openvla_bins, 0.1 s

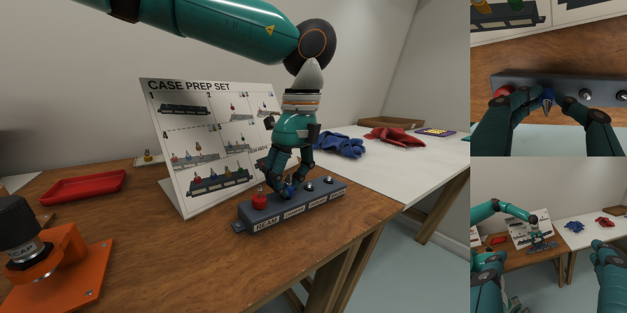R 298 -130 -190, -19 -3 98, 98 -4 19, 126, tips 0 -75 146, 12 74 147, -12 74 147. L 108 60 321, 0 93 38, 90 -17 40, 17, tips 0 17 145, 12 -16 145, -12 -17 146. Head 41 22. Camera 238, 0 -92 -38

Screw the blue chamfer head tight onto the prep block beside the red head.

128 128 128 128 128 128 255 128 128 128 128 128 128 128 128 128 128 129 127 128 167 145 4 128 129 128 128 127 128 128 127 128 128 128
